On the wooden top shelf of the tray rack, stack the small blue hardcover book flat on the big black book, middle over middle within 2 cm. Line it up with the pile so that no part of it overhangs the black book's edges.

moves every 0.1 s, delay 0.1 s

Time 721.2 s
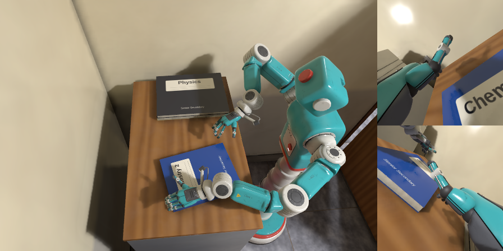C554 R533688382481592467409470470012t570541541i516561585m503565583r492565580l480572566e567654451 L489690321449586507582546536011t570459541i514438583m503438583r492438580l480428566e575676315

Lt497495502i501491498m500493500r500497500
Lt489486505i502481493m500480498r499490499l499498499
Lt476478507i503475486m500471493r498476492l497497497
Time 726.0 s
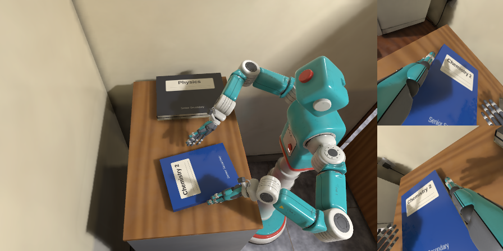C554 R511683365492525404422558522020t537568549i517595564m502601567r488596564l474580558e558665440 L521683331438525574552442563020t536431549i518405564m502398566r488404564l474419556e601679299

R502511491l500500499 L496510510
R505504489 L497504513
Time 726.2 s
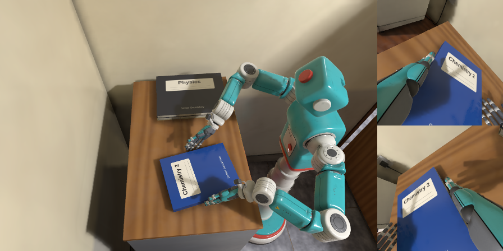C554 R510687364492525404422558522020t537568549i517595564m502601567r488596564l474580558e557667439 L520687332438525574552442563020t536431549i518405564m502398566r488404564l474419556e600680299

R506500489 L497501514e490498503
R505499490 L498499513m500501501
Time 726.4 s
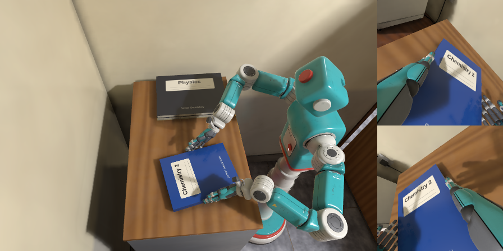C554 R511687361491526404422558522020t537568549i517595564m502602567r488596564l474581557e557667437 L519687334438526574552442563020t536431549i518405564m503397565r489403562l474418555e598680299

R505499490l499500500 L498499513m500502502l499501502
Rm501498503r500497504 L498499511m500504505r499503504l499503504
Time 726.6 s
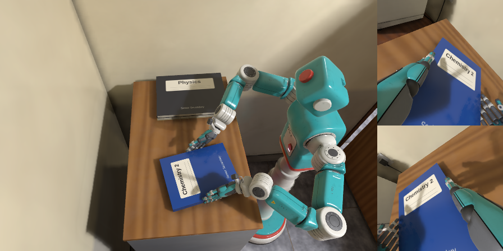C554 R511687360491527404422557524022t537568549i517595564m502604564r488599560l474584553e557666435 L518687336437527573551443564022t536431549i518405564m503394561r489400558l474415550e597679300

R504500494m501496505r500496505l499498503 Lm500504506r499505507
Rm501494507l499496505 Lm500506507r499506508l499505508
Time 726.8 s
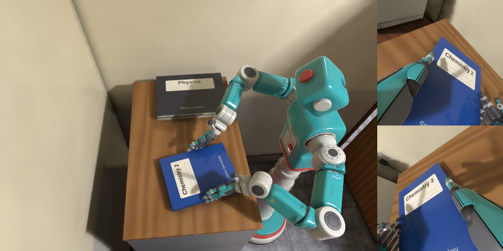C554 R511687359490527404422557524022t537568549i517595564m503606561r488600558l474585550e557666434 L518687337437527573551443565022t536431549i518405564m503393560r489399557l474414549e596679300

Rm501494507r500494507 Lm500507508r499507509l498506509
Rl499495506 Lm500507509r499508510l498507510
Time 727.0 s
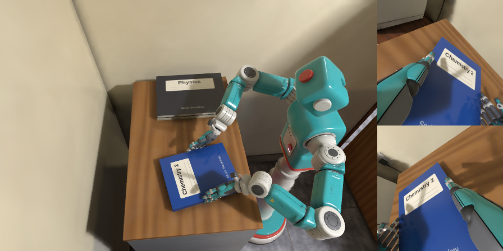C554 R511687359490528404421557524022t537568549i517595564m503606561r488600558l474586550e557666434 L518687337437528573551443565022t536431549i518405564m503394560r489399557l474414549e596679300

Rm500494508r500494508l499493509 Lm500508510r499508510l499508510
Rm500493510r500492510l499491510 Lm500509510r499509510l499508510
Rm500492510r500491511l499491511 Lr499509511l499509510
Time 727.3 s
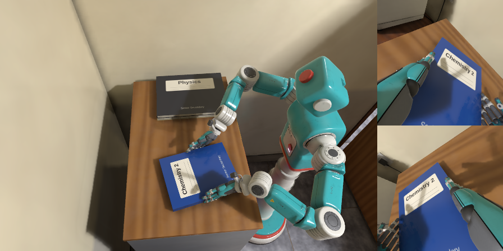C554 R511687359490528404421557525023t537568549i517595564m503606560r488601557l474586549e557666434 L518687336437528573550443565021t536431549i518405564m503395561r488400558l473415551e596679300

R505498496m500491511r500491511l499490511 L500498508m500509510r499510511l499509510
R505496498m500489512r500490511l498490511 L500496511m500510511r499510511l500510511
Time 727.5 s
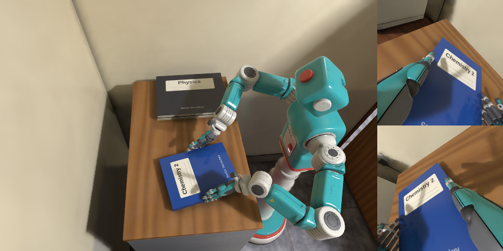C554 R511687359490528404421557525022t537568549i517595564m503606561r488600558l474585550e557666434 L518687336437528573550443565021t536431549i518405564m503395562r488401559l473415551e596679300

R506493502m500490511r500490512l499489511 L500493515m500510511r500510512l500511512
R506488506m501490511r501489512l500489512 L501488520503503502500m501510512r501511512l501512512
